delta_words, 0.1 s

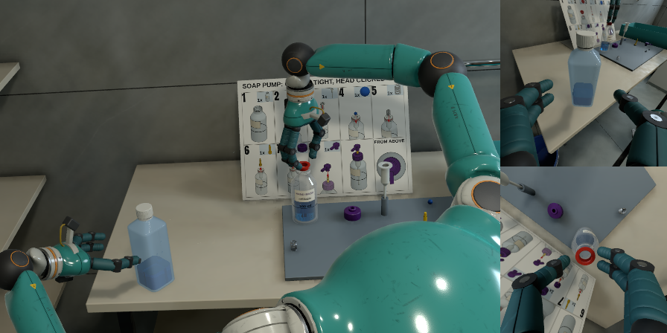R 62 795 1488, 1 100 0, -74 1 -67, 40, tips 0 -29 145, 12 28 147, -12 28 147. L -332 837 1223, 60 37 71, 76 1 -65, 90, tips 0 54 145, 12 -53 147, -12 -53 146. Base. Camera 1768, -4 48 88, 100 7 0

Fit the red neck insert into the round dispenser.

R right 1 up 3 near 1 tipaway 0 close 1t500500500i500500500m500500500 L right 0 open 1t500501500i500500500m500500500 B500500500
